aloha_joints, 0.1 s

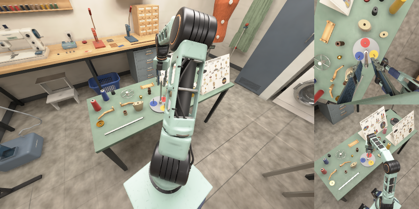R joints 53 34 24 83 -15 67 -147, 472 -327 239, -1 -1 -100, -85 -52 1, 34. Torso joints 350. Base. Camera -17 87 705, 53 -41 -74, -61 -79 0
[0.918, 0.585, 0.424, 1.447, -0.262, 1.169, -2.569, 0.25, 0.350, 0.000, 0.000, 0.000]

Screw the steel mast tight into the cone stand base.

[0.948, 0.597, 0.476, 1.441, -0.296, 1.183, -2.798, 0.00, 0.350, 0.000, 0.000, 0.000]
